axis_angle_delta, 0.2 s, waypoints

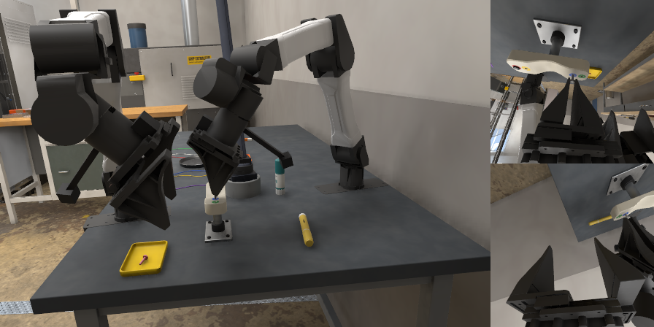R 384 -201 141, -2 70 -72, -97 16 18, 75. L 255 -105 112, -14 -54 -83, 97 -24 0, 9. Camera 861 -184 332, -94 21 -27, 23 97 -5

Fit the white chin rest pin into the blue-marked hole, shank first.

right position: 0.0 0.0 0.0
left position: 0.0 0.0 -0.6; rotation: 0.67 0.65 0.36 0.4; gripper: 0.8
